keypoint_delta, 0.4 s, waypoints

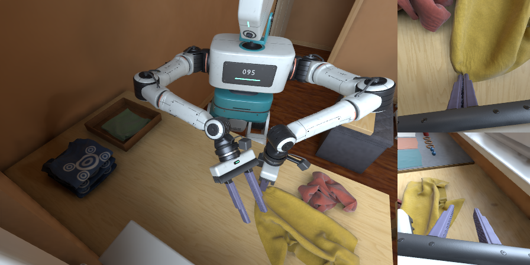R 155 563 243, 39 62 -68, -87 0 -50, 50. L 238 676 390, 3 100 -1, -43 0 -90, 2. Base. Camera 690, 0 71 70, 100 0 0

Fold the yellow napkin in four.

R502500499493504499500504505 L499495509503500504500500496 B500500500
